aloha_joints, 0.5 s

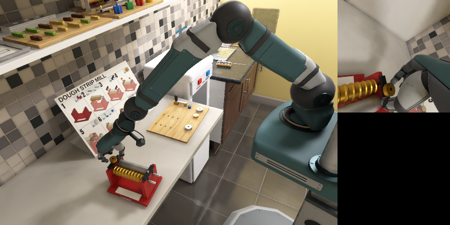R joints -45 44 93 5 -17, 513 467 988, 16 -9 -98, 52 86 1, 20, tips 15 22 124, 15 72 125, 6 43 74. Torso joints 722. Base. Camera -51 699 1585, 59 -55 -59, -72 -69 -8
[-0.794, 0.763, 1.617, 0.088, -0.294, 0.21, 0.015, 0.022, 0.124, 0.015, 0.072, 0.125, 0.006, 0.043, 0.074, 0.722, 0.000, 0.000, 0.000]

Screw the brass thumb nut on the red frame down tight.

[-0.820, 0.742, 1.713, -0.092, -0.698, 0.21, 0.014, 0.022, 0.124, 0.015, 0.071, 0.125, 0.006, 0.044, 0.074, 0.722, 0.000, 0.000, 0.000]
